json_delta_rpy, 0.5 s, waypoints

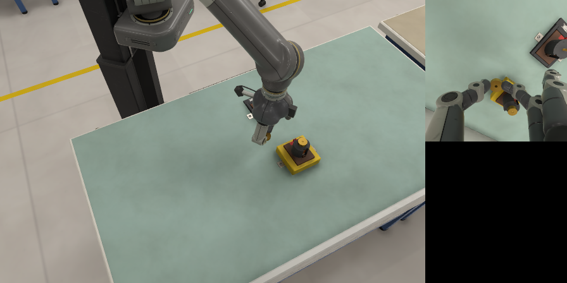R 542 -325 130, 0 0 -100, 23 97 0, 20, tips 0 -23 175, 30 102 174, 0 20 177, -30 94 176. Base. Camera 573 -876 912, -18 51 -84, 95 30 -3

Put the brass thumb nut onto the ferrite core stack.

{"arm": {"position": {"x": -20.5, "y": 109.9, "z": -11.2}, "rotation": {"roll": 0.3, "pitch": 0.1, "yaw": 34.2}, "grip": 0.03, "thumb": {"thumb_x": 0.0, "thumb_y": 14.1, "thumb_z": -4.9}, "index": {"index_x": 0.0, "index_y": 6.1, "index_z": -4.2}, "middle": {"middle_x": 0.0, "middle_y": -21.2, "middle_z": -8.1}, "ring": {"ring_x": 0.0, "ring_y": 0.1, "ring_z": -0.1}}}
